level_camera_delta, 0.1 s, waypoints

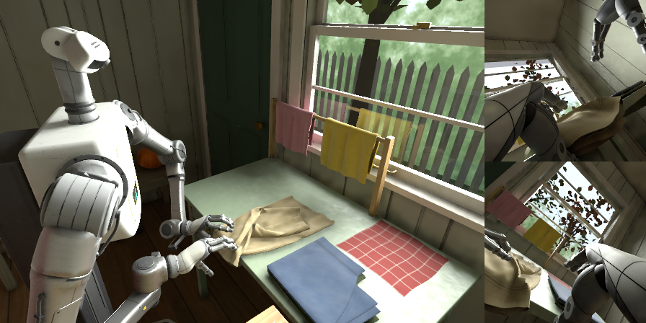R -88 711 693, 67 67 32, 60 -74 29, 104, tips 9 -10 133, 25 110 135, 7 113 136, -12 113 132. L -87 788 875, 88 43 -18, -42 90 9, 89, tips 10 1 134, 25 -103 138, 7 -104 135, -11 -104 131. Base. Camera 1598, -1 46 89, 100 2 0

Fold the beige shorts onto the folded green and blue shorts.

R500500501500500500499t500501501i500501500m500499500r500500500 L494496498500500501483t501488501i500499499m500505500r500503500 B500500500
